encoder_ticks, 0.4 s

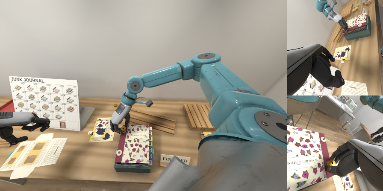R joints 99 59 -105 116 110 -48 -45, 402 -169 125, 1 0 -100, 0 100 0, 18, tips 14 28 125, 23 61 125, 7 59 125. L joints 87 30 -70 75 104 -76 -48, 548 102 202, 0 0 -100, -1 100 0, 20, tips 17 -22 106, 17 -71 108, 6 -43 74. Torso joints 292. Base. Head -43 40. Camera 136 -58 557, 56 -52 -64, -68 -73 0
3173,2723,852,3371,3295,1507,1533,18,14,28,125,23,61,125,7,59,125,3036,2391,1255,2904,3231,1181,1501,20,17,-22,106,17,-71,108,6,-43,74,292,0,0,2048,1559,2505

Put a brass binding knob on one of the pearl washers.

3187,2753,824,3427,3172,1573,1737,2,15,39,122,22,55,124,6,52,122,3036,2391,1255,2905,3231,1181,1502,20,17,-22,107,17,-71,108,6,-44,74,292,0,0,2048,1560,2505
